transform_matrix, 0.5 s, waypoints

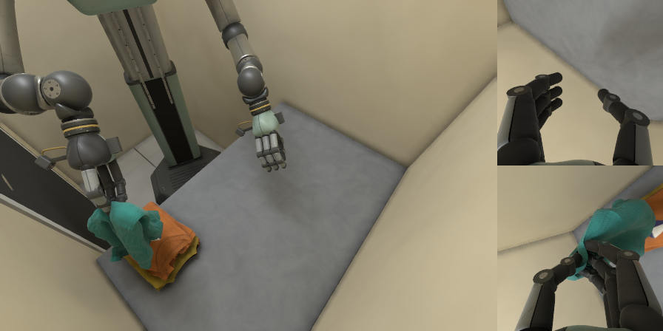R 681 -150 344, 74 -7 -67, -67 5 -74, 0, tips 0 -5 144, 23 15 144, 0 12 151, -23 1 144. L 645 273 220, 71 6 -70, -56 66 -51, 56, tips 0 38 145, 23 -36 147, 0 -36 146, -23 -36 146. Base. Camera 990 36 785, -53 22 -82, 40 92 -2
right matrix: -0.084 -0.672 0.736 0.681 -0.996 0.051 -0.068 -0.150 0.008 -0.739 -0.674 0.344; gripper: 0.000; thumb: 0.000 -0.005 0.144; index: 0.023 0.015 0.144; middle: 0.000 0.012 0.151; ring: -0.023 0.001 0.144
left matrix: -0.428 -0.555 0.713 0.645 -0.751 0.658 0.062 0.273 -0.503 -0.509 -0.698 0.220; gripper: 0.056; thumb: 0.000 0.038 0.145; index: 0.023 -0.036 0.147; middle: 0.000 -0.036 0.146; ring: -0.023 -0.036 0.146
base: 0.000 0.000 0.000

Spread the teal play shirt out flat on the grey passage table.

right matrix: -0.086 -0.673 0.735 0.684 -0.996 0.052 -0.069 -0.150 0.008 -0.738 -0.675 0.343; thumb: 0.000 0.008 0.137; middle: 0.000 -0.008 0.142; ring: -0.023 0.000 0.143
left matrix: -0.429 -0.556 0.712 0.648 -0.751 0.658 0.061 0.273 -0.502 -0.509 -0.700 0.218; thumb: 0.000 0.037 0.145; index: 0.023 -0.035 0.147; middle: 0.000 -0.036 0.147
base: -0.007 0.003 -0.023
